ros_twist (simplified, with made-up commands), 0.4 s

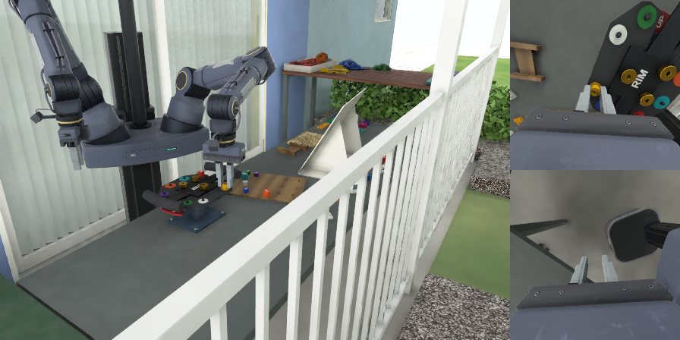R 321 -262 158, 0 0 -100, -96 28 0, 27. L 565 105 117, 0 1 -100, -72 -69 -1, 17. Base. Camera 1524 -305 597, -81 43 -39, 47 88 0

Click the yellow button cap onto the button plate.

right_twist: {linear: {x: -0.001, y: 0.000, z: 0.000}, angular: {x: 0.00, y: 0.00, z: 0.00}}
right_gripper: {position: 0.027}
left_twist: {linear: {x: -0.001, y: -0.001, z: 0.008}, angular: {x: 0.00, y: 0.00, z: -0.01}}
left_gripper: {position: 0.032}
cmd_vel: {linear: {x: 0.000, y: 0.000}, angular: {z: 0.000}}
